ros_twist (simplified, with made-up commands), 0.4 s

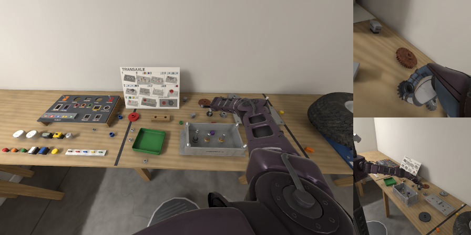R 581 -453 40, 0 0 -100, 80 -60 0, 23, tips 12 21 104, 20 57 106, 5 56 105, -8 35 48, -18 35 43. Base. Head -20 50. Camera 125 -30 670, 60 -22 -77, -34 -94 0

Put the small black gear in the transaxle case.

twist: {linear: {x: -0.078, y: 0.090, z: 0.162}, angular: {x: 0.00, y: 0.00, z: 0.24}}
gripper: {position: 0.008}
thumb: {thumb_x: 0.000, thumb_y: 0.000, thumb_z: 0.000}
index: {index_x: 0.000, index_y: 0.000, index_z: 0.000}
middle: {middle_x: 0.000, middle_y: 0.000, middle_z: 0.000}
ring: {ring_x: 0.000, ring_y: 0.000, ring_z: 0.000}
little: {little_x: 0.000, little_y: 0.000, little_z: 0.000}
cmd_vel: {linear: {x: 0.000, y: 0.000}, angular: {z: 0.000}}
head: {pan: 0.00, tilt: 0.00}
